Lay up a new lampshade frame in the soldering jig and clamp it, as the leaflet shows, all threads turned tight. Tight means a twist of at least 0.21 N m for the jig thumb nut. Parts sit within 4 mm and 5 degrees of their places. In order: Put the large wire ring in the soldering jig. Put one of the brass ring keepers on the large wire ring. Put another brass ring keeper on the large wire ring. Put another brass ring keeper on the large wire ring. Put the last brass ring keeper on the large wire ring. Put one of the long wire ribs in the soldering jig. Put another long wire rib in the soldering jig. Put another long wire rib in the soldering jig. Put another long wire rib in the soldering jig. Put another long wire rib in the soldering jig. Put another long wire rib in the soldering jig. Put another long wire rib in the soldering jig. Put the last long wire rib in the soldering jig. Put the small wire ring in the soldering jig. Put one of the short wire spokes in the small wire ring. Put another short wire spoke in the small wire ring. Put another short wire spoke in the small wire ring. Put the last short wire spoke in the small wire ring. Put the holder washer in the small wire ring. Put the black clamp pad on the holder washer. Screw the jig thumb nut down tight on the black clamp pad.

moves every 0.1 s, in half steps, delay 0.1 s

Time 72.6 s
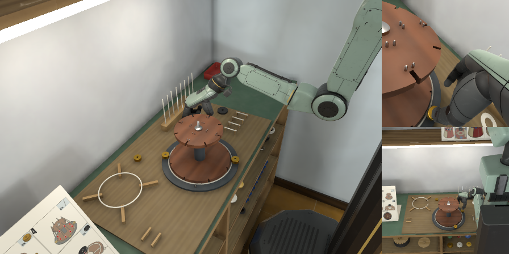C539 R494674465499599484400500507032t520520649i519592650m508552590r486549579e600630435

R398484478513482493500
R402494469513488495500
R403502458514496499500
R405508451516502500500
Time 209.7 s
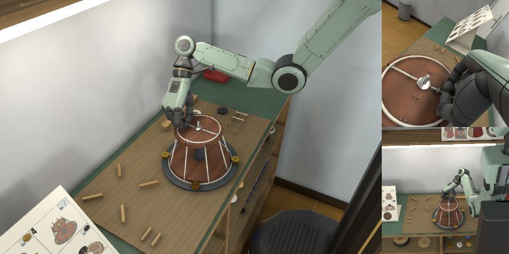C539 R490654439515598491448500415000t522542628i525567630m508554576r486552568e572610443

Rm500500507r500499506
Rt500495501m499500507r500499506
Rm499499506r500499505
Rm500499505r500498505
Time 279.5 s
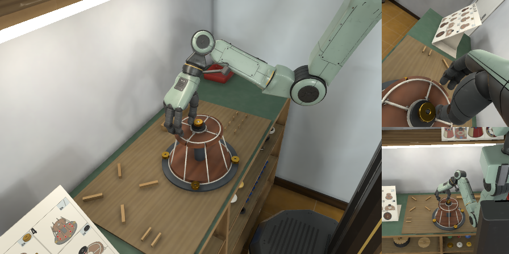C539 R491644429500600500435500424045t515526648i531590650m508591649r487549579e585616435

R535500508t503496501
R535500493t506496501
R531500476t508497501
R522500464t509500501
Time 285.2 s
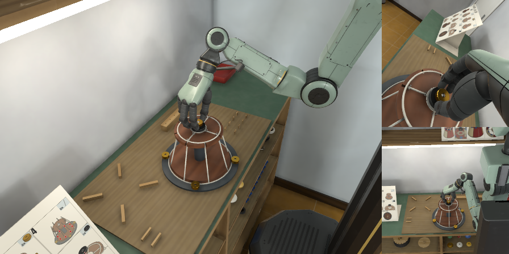C539 R500645433499600499434499425025t519534649i531577651m508581650r487549578e593618434

Rt503531489r500500496
Ri497480493m499490496r500500497
Ri497482494r500500497
Rt504530489r500501497
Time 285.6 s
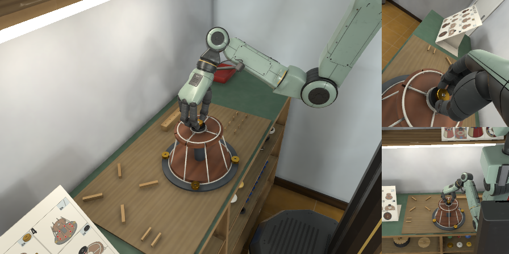C539 R500645433499600499434498425020t519536648i531574650m507574648r487549573e593618434

Ri497483495r500501497
hold
R500500500500500500500r500501497
hold
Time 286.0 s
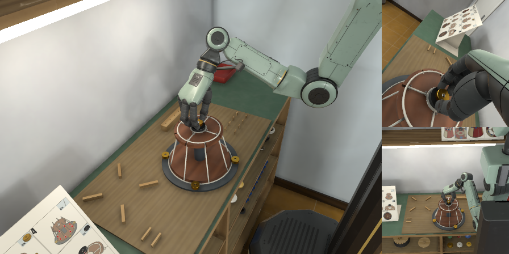C539 R500645433499600498434498425019t519536648i531574650m507574648r487550570e593618434

hold
Rr500501498
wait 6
R500502500502502500500
R500502500500512500500
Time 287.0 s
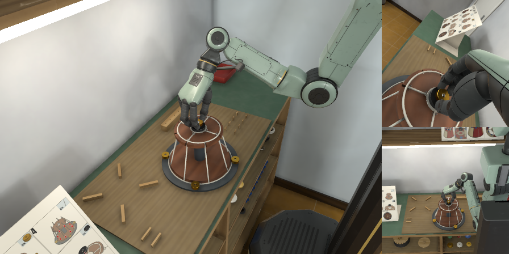C539 R500645433499600498434498425019t519536648i531574650m507574648r487551567e593618434

R500502500500524500500
R498502500502532500500
R498502500502536500500
R498502500502540500500
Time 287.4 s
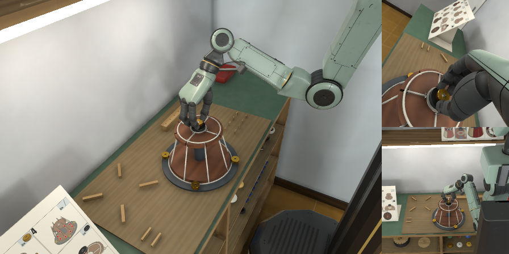C539 R501645433499600498421498438019t516536648i531574650m507574648r487551567e599620432

R498502500502544500500t508530489
R498502500502544500500
R498502500500544500500t510531489
R498502500502546500500
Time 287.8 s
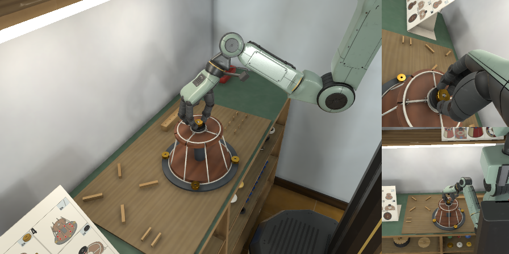C539 R501645433499600499406499466019t515536648i531573650m507575648r487551567e606621429

R499500502502546500500
R499502502502542500500
R499502502502538500500t512531489i496484494
R499502502502534500500
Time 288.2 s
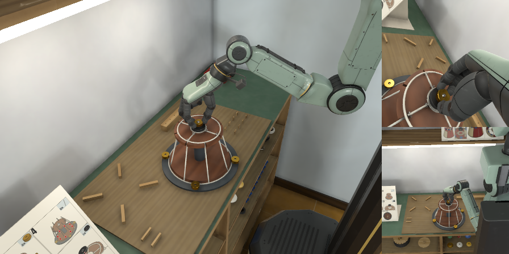C539 R501645433499600499400498498019t514536648i532573650m507575648r487551567e610621427

R499502502502530500500t514531489i496483494
R498500500500518500500
Rt515531489
hold
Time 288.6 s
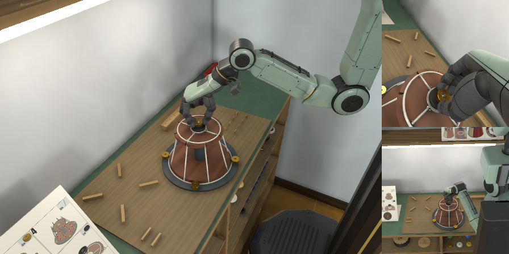C539 R501645433498600499401498514019t517536648i531573650m507574648r487551567e611621427

hold
R499502502502518500500
R499502502502536500500
R499502502500542500500
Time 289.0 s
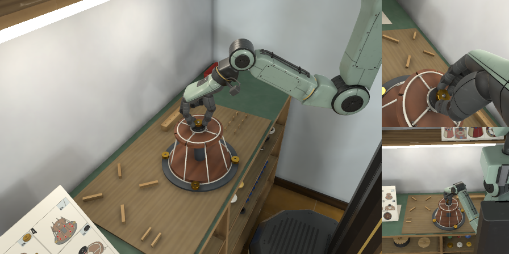C539 R500645433498600500403498523019t519535648i531573650m507574648r487551567e611621427

R499502502500540500500
R499500502500526498500
hold
hold
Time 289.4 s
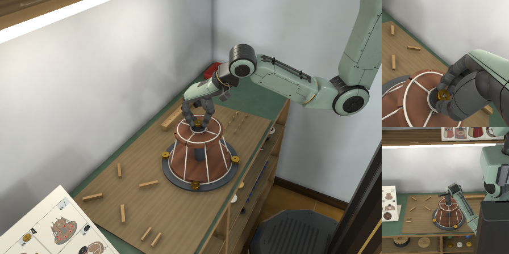C539 R500645432498600500410498544019t518535648i531573650m507575648r487551567e610621426

R499502504502518500500
R499502504500536500500
R499502502500544500500
R499502502500542498500
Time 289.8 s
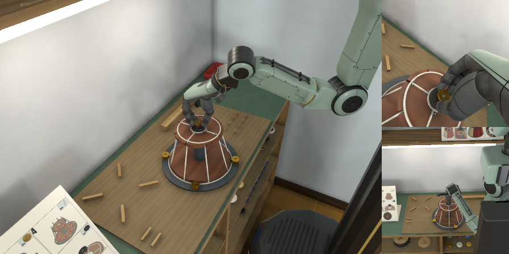C539 R500645433498600500419498558019t517535648i531573650m507575648r487551567e607621426

R499500504500526498500t514532488
hold
Rt506531488i497487495
hold
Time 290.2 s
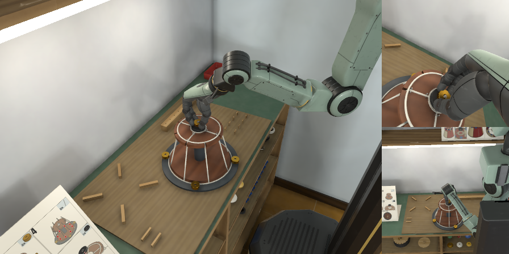C539 R500645432498600500428498570014t529540648i530570650m507576649r487551567e605620425

Rt496518493i498490496m500490496
Rt497505499i500497499m500497499
Rt499499500i501500500m500501500
R506500507t499499500i500501500
Rt499499500i500501500m500501500
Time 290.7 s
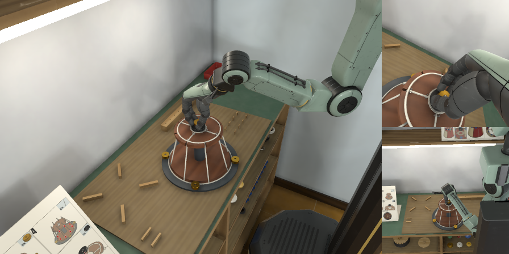C539 R500644433498600501429498570016t532538648i531572650m507577649r487551567e605620425

R505502503i499501500m500501500
Rt497498500i499502500m500503500
Rt493493500i499509499m500508500r500499504
Rt489490501i500512499m501507501r500499506
Rt487490501r500499507
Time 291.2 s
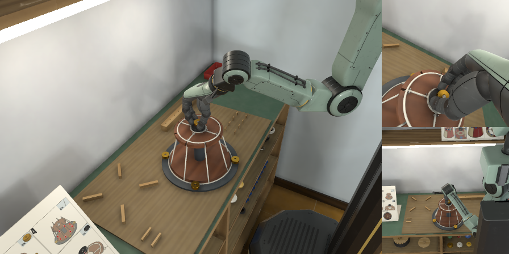C539 R500645433498600501429498570027t529533648i530578649m507582649r487551569e605620425

Rt491495501i501504501m501501501r500499507
Rt497500500m500499500r500499506
Ri500498501m500499500r500499505
Ri500499500
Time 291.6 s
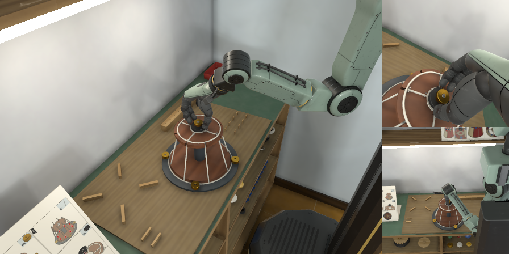C539 R500645433499600501429499570038t518527649i531585650m508584650r487549578e605620425

Rt501501500r500499501
R500500498500494500500
R500500498500486500500
R502500500500464500500
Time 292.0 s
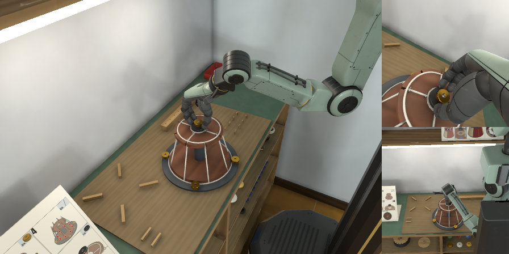C539 R500645433499600500426499568036t519528649i531584650m508584650r487548579e606621425

R502500501500442500500
R500498502500434500500
R500498502500434502500
R498500500499434502500
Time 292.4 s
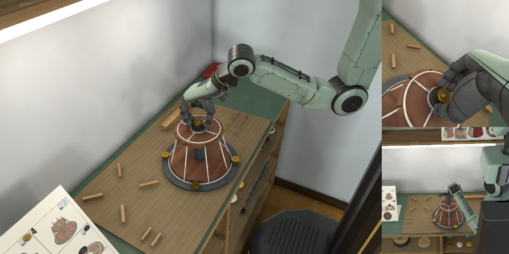C539 R500645433499600501405499532036t519528649i531584650m508584650r487548579e611621427

R498500500498436500500
R500500502500436500500
R500500502500438500500
R500500500498444500500
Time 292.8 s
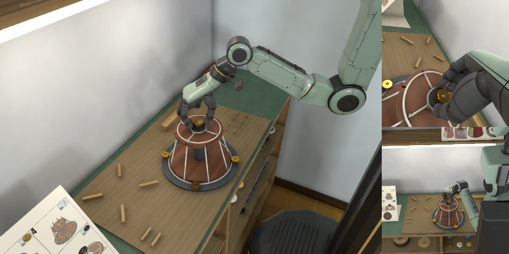C539 R501645433499600500402499483036t519528649i531584650m508584650r487548579e607621428

R500498500498454500500
R500500500500474500500
R500500500
hold
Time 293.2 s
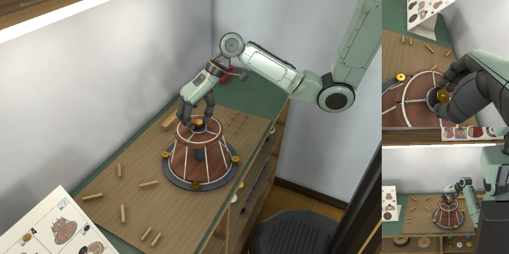C539 R500645433498600500410498456036t519528649i531584650m508584650r487548579e603620430

hold
Rt500502500i500498500m500498500
Rt500505500i500495500m500496500
Ri500495500m500496500
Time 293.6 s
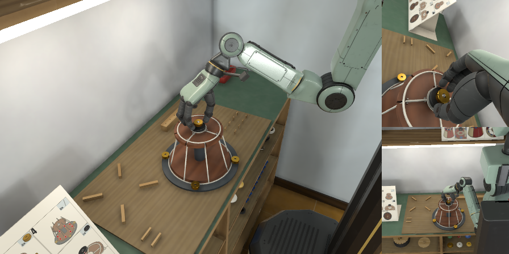C539 R500645433498600499410498457034t520529649i531583650m508583650r487548579e603620430

Rt500504500i500495500m500496500
Rt500499500i500495500m500496500
Ri500495500m500496500
Ri500494500m500496500
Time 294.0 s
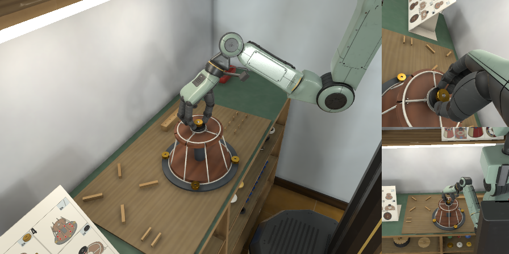C539 R500645433498600499410498457026t519532649i531577650m508578650r487548579e603620430

R500500502i500499500m500495500
Rt500501500i500498499m501500500
Rt501514497i499493498m500495498r500500499
Rt502525493i498487496m499490495r500500496
Rt503531489i497483494m499486493
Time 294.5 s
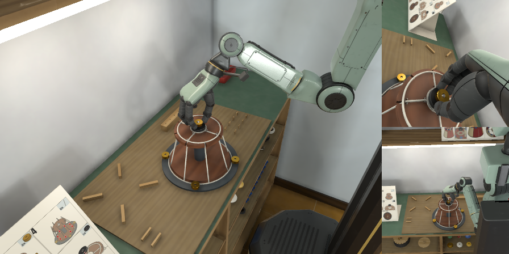C539 R500645433498600499410498457021t519534648i531574650m508575650r487548578e603620430

Rt503525492i497485495m499488495r500500496
Rt503520494i497486496m500489496r500500497
Rt503523493i497485495m500488496r500500497
Rt504526491i497484494m500487494r500501497
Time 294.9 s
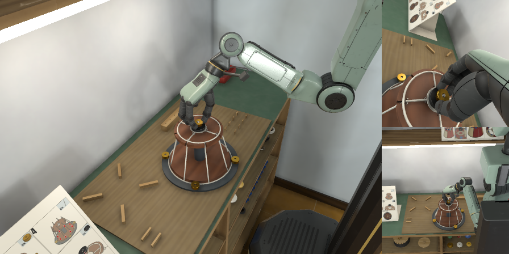C539 R500645433498600499410498457020t519535648i531574650m508575650r487548573e603620430

Rt504530490i497482494m499485494r500501497
Rr500501497
Rm499486494r500501497
Rt504526491i497484494m500488494r500501497
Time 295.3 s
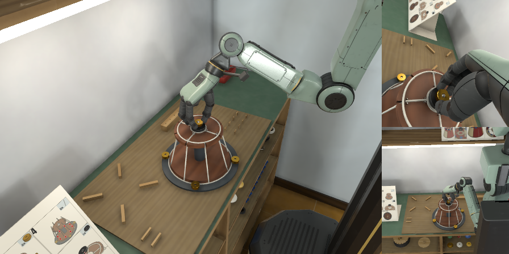C539 R500644433498600499410498457020t519535648i532574650m508574650r487550570e603620430

R500500500t503520494i497487495m500490496
Rr500502499
R500500500500502500500t503521494
R500500500500518500500t504523493i497486495
R500500502500534500500t504526492i497485495m499488495
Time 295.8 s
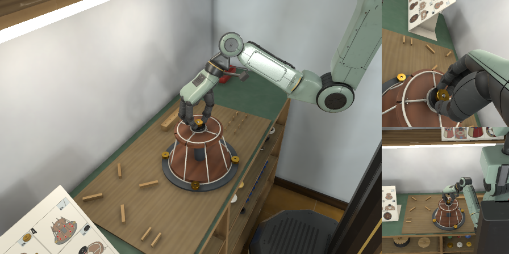C539 R500645433499600499409498459020t519534648i531573650m508574650r487552568e604620429

R500500502500542500500t505529490i497484494m499487494
R500500502500538500500t506530489i497483494m499486494
R500500502500522500500
Rt508527491i497484494m500488494
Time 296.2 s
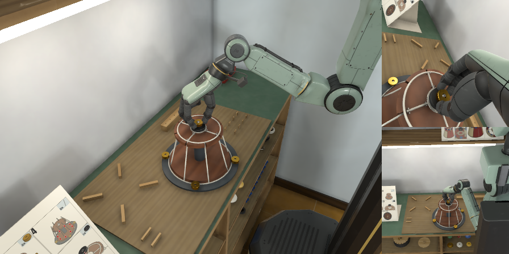C539 R501645433499600499401499485019t516535648i532573650m507574650r487552568e608621428

Rt509529490i496483494m500486494
hold
R500500502500504500500
R500500502500520500500
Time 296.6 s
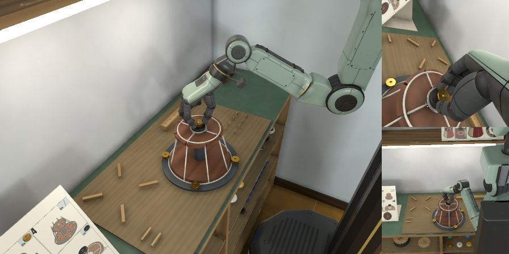C539 R500645433499600499401498486019t517535648i531573650m508574650r487552568e609621428

R500500502500534500500
R500500502502540500500
R500500502502538500500
R500500502500524500500
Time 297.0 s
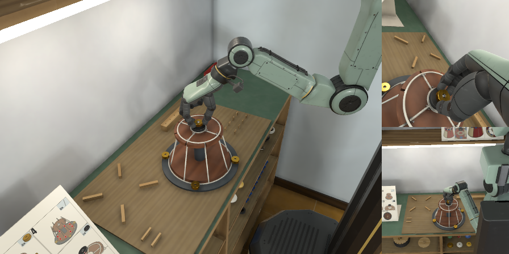C539 R500645433499600500401499510019t515535648i531572650m508575650r487552568e611621427

R501500504t512530490m499485493
hold
hold
hold
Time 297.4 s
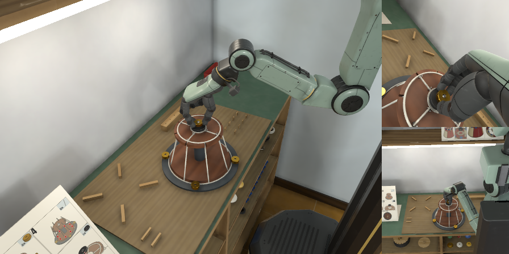C539 R500645432498600500401498517019t515535648i531572650m508574650r487552568e611621427

R501500504500520500500t513530489
R501500504500536500500
R500500502502542500500
R500500502502540500500
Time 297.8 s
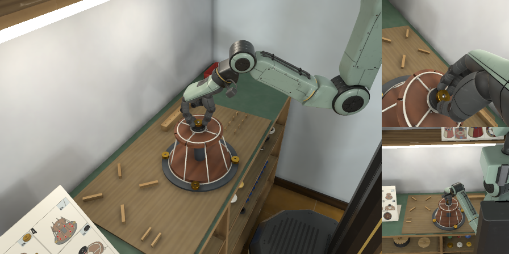C539 R500645433498600500406498533019t515535648i531572650m507574649r487552568e611621427

R500500502500526500500t515530489i496483493
hold
hold
R500500502500518498500
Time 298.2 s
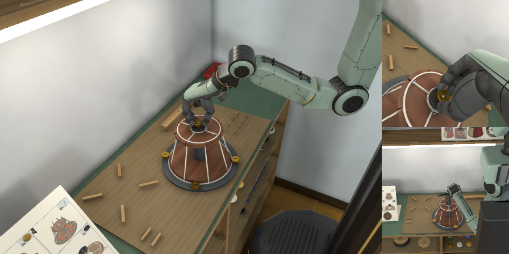C539 R500645433498600501412498547018t515535648i531573650m507574649r487552568e610621426

R500500502500536498500
R500500500500544500500t516530489i496480492m500488494
R499500496500540500500m500490496
R497500495500524498500
